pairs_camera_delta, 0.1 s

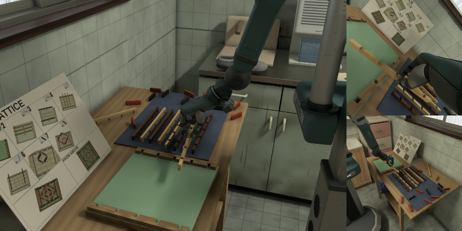R 52 57 1125, -10 88 47, -97 -19 15, 0, tips 15 38 124, 16 56 125, 6 42 63. Base. Camera 662, 1 -89 -45

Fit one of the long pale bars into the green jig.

position x=+0 y=+0 z=+0 rotation rx=-0.1 ry=-0.1 rz=+0.0 thumb thumb_x=+1 thumb_y=+9 thumb_z=-3 index index_x=+2 index_y=-9 index_z=-3 middle middle_x=+0 middle_y=+0 middle_z=-1 | base forward=-59 left=+1 turn_left=-2.5
